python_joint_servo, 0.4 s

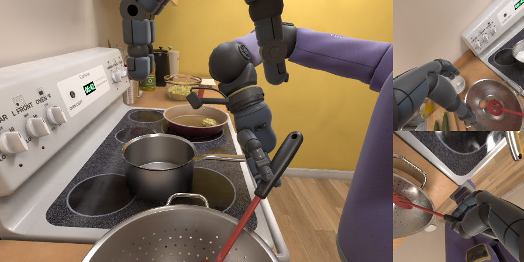R joints 106 47 -103 109 136 -69 147, 389 -96 173, -20 93 -31, -41 -36 -84, 7, tips 17 28 105, 26 51 106, 7 51 106. L joints 118 14 -80 91 77 -97 75, 496 16 347, 0 0 -100, -100 0 0, 83, tips 17 11 104, 26 -92 107, 7 -92 107. Torso joints 380. Camera 506 200 373, -2 -91 -41, -100 -1 7
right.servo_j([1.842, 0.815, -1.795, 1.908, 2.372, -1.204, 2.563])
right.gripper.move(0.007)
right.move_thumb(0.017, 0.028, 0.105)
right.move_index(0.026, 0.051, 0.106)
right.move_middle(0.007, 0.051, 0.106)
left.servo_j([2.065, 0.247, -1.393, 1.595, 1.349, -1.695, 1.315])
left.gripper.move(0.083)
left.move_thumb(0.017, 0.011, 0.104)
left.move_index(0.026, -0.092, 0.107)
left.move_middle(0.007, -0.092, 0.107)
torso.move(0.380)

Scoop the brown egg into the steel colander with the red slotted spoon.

right.servo_j([1.883, 0.950, -1.730, 2.029, 2.384, -1.184, 2.542])
right.gripper.move(0.000)
right.move_thumb(0.018, 0.052, 0.094)
right.move_index(0.026, 0.034, 0.097)
right.move_middle(0.007, 0.041, 0.102)
